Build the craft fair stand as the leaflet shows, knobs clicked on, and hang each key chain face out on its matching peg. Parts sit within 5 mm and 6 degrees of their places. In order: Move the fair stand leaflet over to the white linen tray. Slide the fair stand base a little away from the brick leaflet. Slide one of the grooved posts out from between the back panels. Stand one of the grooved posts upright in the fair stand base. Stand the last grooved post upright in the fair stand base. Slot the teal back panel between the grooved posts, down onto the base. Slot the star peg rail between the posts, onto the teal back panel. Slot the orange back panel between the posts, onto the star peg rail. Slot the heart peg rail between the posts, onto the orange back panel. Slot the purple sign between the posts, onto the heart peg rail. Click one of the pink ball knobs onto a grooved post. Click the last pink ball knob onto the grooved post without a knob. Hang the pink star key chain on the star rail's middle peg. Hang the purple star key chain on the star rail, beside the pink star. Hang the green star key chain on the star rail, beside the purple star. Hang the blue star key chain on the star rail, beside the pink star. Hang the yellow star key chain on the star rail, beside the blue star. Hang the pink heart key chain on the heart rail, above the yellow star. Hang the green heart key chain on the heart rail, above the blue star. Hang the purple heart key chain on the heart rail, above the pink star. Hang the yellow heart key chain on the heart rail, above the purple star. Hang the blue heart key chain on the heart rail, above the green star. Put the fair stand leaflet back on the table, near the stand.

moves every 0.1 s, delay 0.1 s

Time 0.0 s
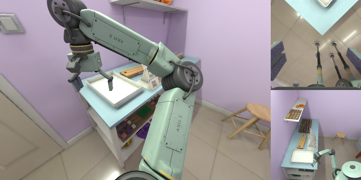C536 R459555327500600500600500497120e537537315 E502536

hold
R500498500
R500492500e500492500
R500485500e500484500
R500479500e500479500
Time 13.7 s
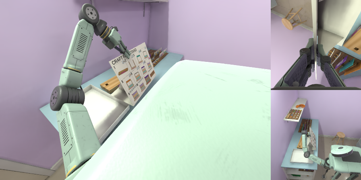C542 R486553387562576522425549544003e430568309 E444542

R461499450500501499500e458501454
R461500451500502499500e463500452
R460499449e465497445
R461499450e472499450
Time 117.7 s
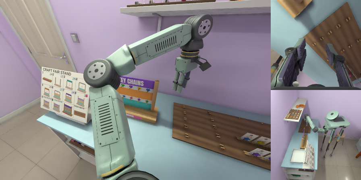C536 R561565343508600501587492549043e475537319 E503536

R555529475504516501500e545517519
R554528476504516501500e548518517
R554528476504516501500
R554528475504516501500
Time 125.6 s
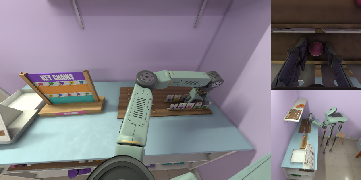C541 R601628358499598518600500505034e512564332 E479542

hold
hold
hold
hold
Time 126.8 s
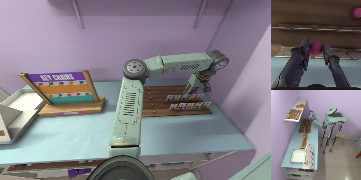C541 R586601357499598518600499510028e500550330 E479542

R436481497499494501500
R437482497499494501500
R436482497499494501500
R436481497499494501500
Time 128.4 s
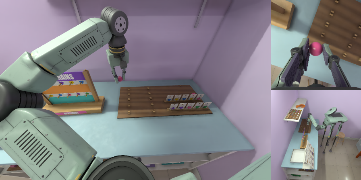C541 R476567351493599515590500543028e422543286 E479542

R437481497500494500500e488499471
R437482498500494500500
R440482499500495501500e497490475
R445484502500495501500e502485480
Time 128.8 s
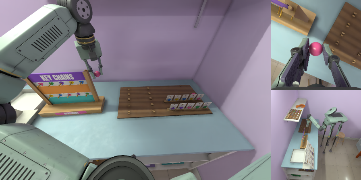C541 R446557350492599515586499551028e417540270 E479542

R457488512500496501500
R472494523500498501500
R486500528
R495502525501499501500
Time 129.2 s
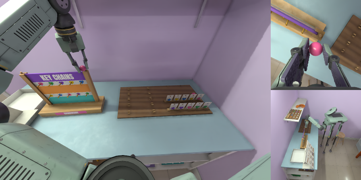C541 R432554358492599513584500554028e419537273 E479542

R499501514
R500501506
hold
hold
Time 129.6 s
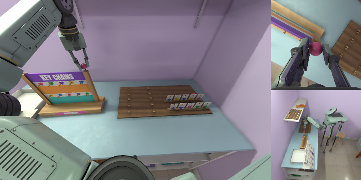C541 R431554362491599514584500555028e420537276 E479542

hold
hold
R501504499
R501508499
R501508500
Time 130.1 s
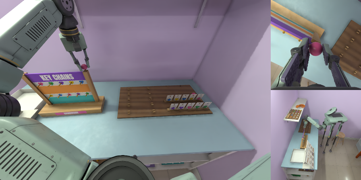C541 R432555362491598515584500554028e420538275 E479542

R500508500
R500507500
R500507499
hold
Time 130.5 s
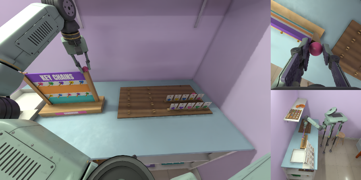C541 R432558362491598515584500555028e419540275 E479542

hold
R499502501499500500500
R499500501
R500498501
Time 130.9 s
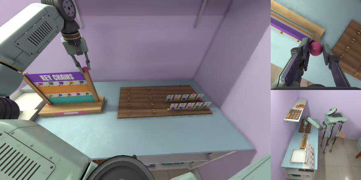C541 R432558362491598515584500555028e419540275 E479542

R500496500
hold
hold
hold
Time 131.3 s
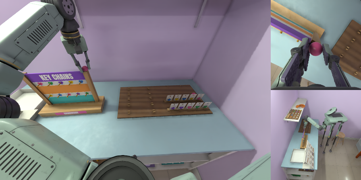C541 R432558362491599514584500555028e419539275 E479542

R500501500
R500503500500500500515
hold
R500501499
hold
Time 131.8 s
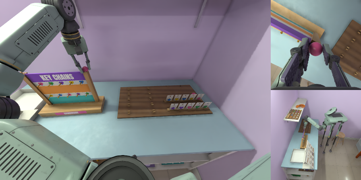C541 R432558362491599515584500555031e419540275 E479542

R500500500
hold
hold
hold
R501488500
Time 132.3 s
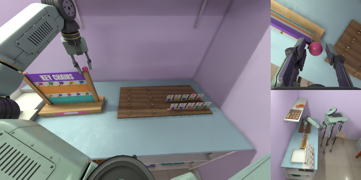C541 R432558362491599514584500555043e419540275 E479542

R504476500
R516474502501502501500
R530481504501504501500
R545491506502505500500
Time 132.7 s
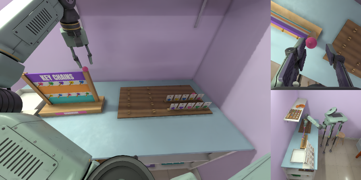C541 R437549362491598516585500553043e422535277 E479542

R557500507503507500500
R559511507503507501500
R562518507503507501500
R561522507502507500500
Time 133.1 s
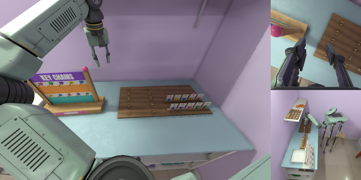C541 R465552365491597521590499543043e427533284 E479542

R559522507502508499500
R559521507503508499500
R559521507503507500500
R559521507503507500500e518512533
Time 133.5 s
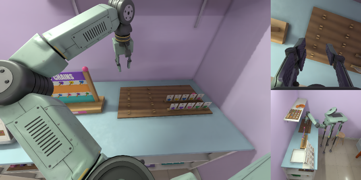C541 R488561368493597525594498534043e431534292 E479542

R560522507503507500500e521515536
R560522507503507500500
R561521506503508500500
R559520506503508499500e531509529
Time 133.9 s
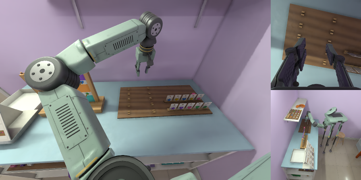C541 R514571371495595529597498523043e442538306 E479542

R558521507503507499500e534519533
R558522508503507500500e538517530
R561522507503507500500
R559520507503507500500
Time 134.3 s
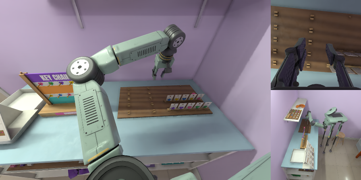C541 R540580374498594533599498512043e458543319 E479542

R560521507504508500500
R560521507504507500500
R560521507503507500500
R559521508503508500500
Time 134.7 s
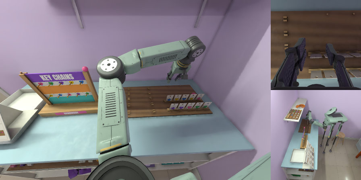C541 R567589376501593537600498502043e478546327 E479542

R560522508503508500500
R561521508504507499500
R560521508504507499500
R558520508504507500500
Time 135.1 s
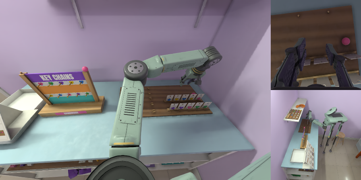C541 R594598379505591541600499491043e501551331 E479542

R556522507503507500500
R548528506503506500500
R538534506503505500500
R520530505502503499500
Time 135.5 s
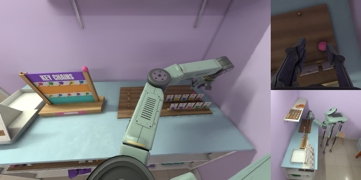C541 R616610382508590543598501481043e524559328 E479542

R508525503
R500513502
hold
hold
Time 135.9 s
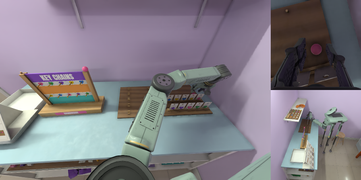C541 R620618382509589544598500479043e529565327 E479542

R499500501
hold
hold
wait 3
R501512501
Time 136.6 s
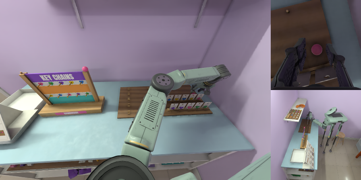C541 R620618383509589544598500479043e528565327 E479542

R502522501
R502522501
R501516500
R500508500
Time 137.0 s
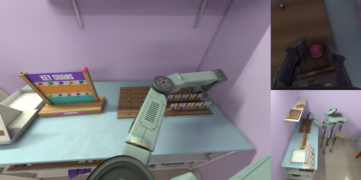C541 R621626383509589544598500480043e529568328 E479542

hold
hold
R500500500500500500472
hold
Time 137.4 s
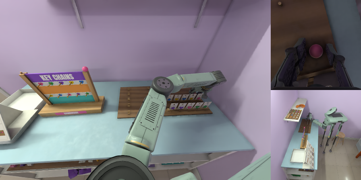C541 R621627383509589544598500479042e529569328 E479542

hold
hold
hold
hold
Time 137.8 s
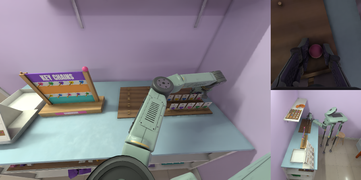C541 R621627383509589544598500479029e529569328 E479542

hold
hold
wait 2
R500485500
R499468500
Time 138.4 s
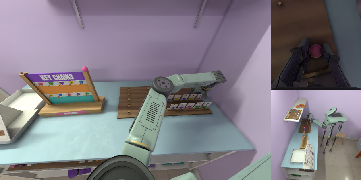C541 R621627383509589544598500479029e529569328 E479542

R495453499e497482499
R488450497500498500500e491479500
R472459493500496500500e473475504
R456472488500494500500e456476508
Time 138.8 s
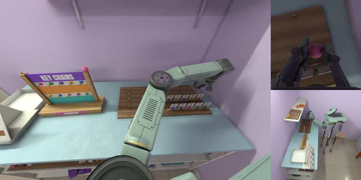C541 R615606381509589545598500482029e523558328 E479542

R443482486500492501500e447482509
R439487485499491501500e445483505
R438489484499491501500e444485501
R435488483499491501500
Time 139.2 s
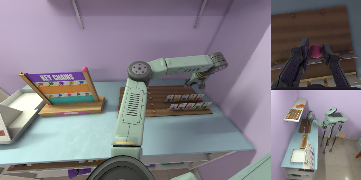C541 R592599376504589546600499493029e504552331 E479542

R435489483498491501500
R436489483498490500500
R437489484499490501500
R436488484499491501500
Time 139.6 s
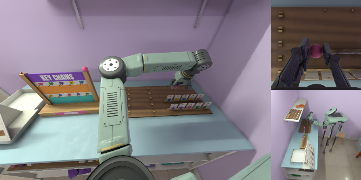C541 R565594368498589546600499506029e479546328 E479542

R435488483499491501500e447494479
R436488483499490500500
R437489484499490501500
R436489484499491501500
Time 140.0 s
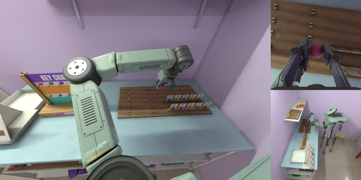C541 R537588361492589545598499519029e456543318 E479542

R435488485499491501500
R436488486499490500500e456505464
R437489487499490500500e459508462
R435488487499490501500e461509459
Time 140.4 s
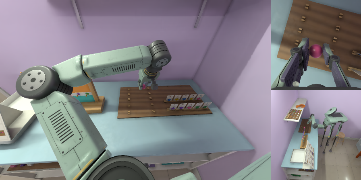C541 R505582354485589543594499534029e430544298 E479542

R434488488499491501500e465510457
R436488490499491500500
R436488492500490500500
R435488492500490501500e480497448
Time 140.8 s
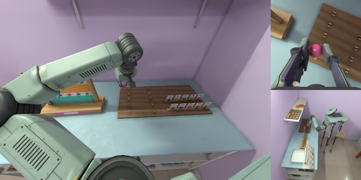C541 R477577350479589540588499547029e416549279 E479542

R434488493499491501500e485494449
R434487494500491500500
R435488495500491500500
R435488496500491501500
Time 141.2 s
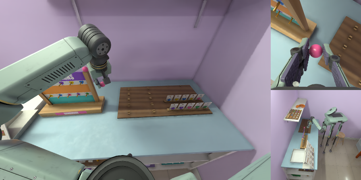C541 R452572347475589537582499557029e411548263 E479542

R435487497500490501500e497499472
R436488497500490501500e502488471
R434487497500491501500e502490476
R435487497501491501500
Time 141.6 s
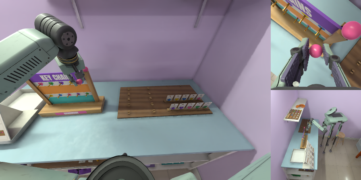C541 R423566346469589533573500568029e410548250 E479542

R436488498501491501500
R434488498500491501500
R435487498500491501500
R435487498501490501500
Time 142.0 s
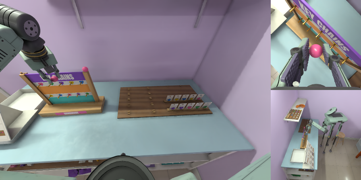C541 R395561344466590528564500577029e410547246 E479542

R435487499501490501500
R435488499500491501500e503497518
R438488500500492501500e503499527
R442489503500492502500e505497533
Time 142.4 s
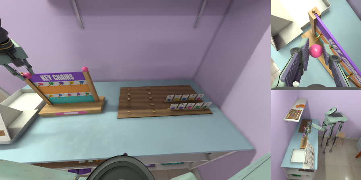C541 R366555343463590523553500585029e411545252 E479542

R457493514500493502500
R472497525
R486500529500498502500
R495501526
